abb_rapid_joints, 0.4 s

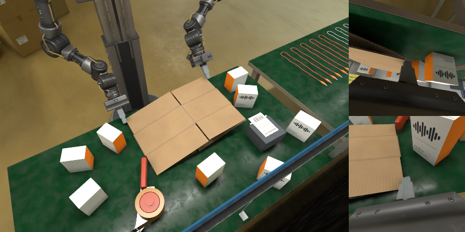R joints -6 15 -45 86 31 -29 18, 437 -159 16, 76 5 -64, 8 -100 1, 0. L joints -2 46 -62 109 40 -48 43, 399 326 85, 70 8 -71, -11 99 1, 0. Torso joints 935. Base. Camera 1120 -187 875, -56 24 -79, 42 91 -2
T_ROB_R: MoveAbsJ [-6.0,14.6,-45.3,86.4,31.0,-28.8,18.3], vmax, fine, tool0;
T_ROB_R: g_MoveTo 0.0;
T_ROB_L: MoveAbsJ [-1.6,46.1,-61.7,108.7,39.6,-47.9,43.5], vmax, fine, tool0;
T_ROB_L: g_MoveTo 0.0;
Set_torso [935.4];
Set_base [0.0,0.0,0.0];

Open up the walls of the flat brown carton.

T_ROB_R: MoveAbsJ [-5.9,14.4,-45.4,86.6,30.3,-28.7,18.6], vmax, fine, tool0;
T_ROB_R: g_MoveTo 1.2;
T_ROB_L: MoveAbsJ [-4.2,52.1,-59.0,117.9,34.2,-39.6,58.1], vmax, fine, tool0;
